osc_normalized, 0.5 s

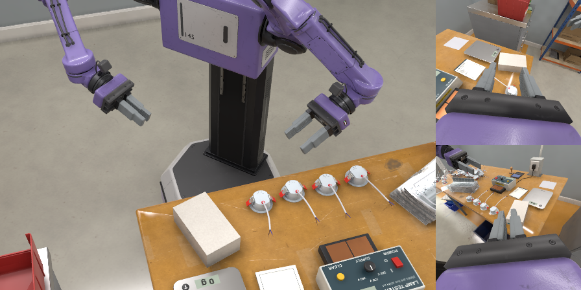R 511 30 273, 10 93 -34, 99 -8 6, 13. L 390 398 269, 80 -43 -42, -50 -86 -6, 51. Camera 1261 640 1203, -60 -32 -73, -48 88 1

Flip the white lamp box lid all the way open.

[0.377, 0.426, -0.484, -0.202, -0.078, -0.037, 1.00, 0.344, -0.322, -0.487, 0.059, 0.186, 0.019, 0.06]
